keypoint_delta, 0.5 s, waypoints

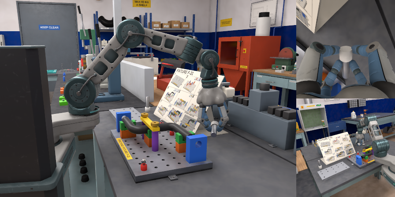R 253 313 902, 15 99 2, 45 -5 -89, 36, tips 0 -30 157, 31 0 158, 0 25 156, -24 0 155. Base. Camera 401, 0 22 98, 100 1 0

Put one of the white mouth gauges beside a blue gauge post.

R405450546519499485514496516t500519492i470498485m501481490r517498491 B500500500
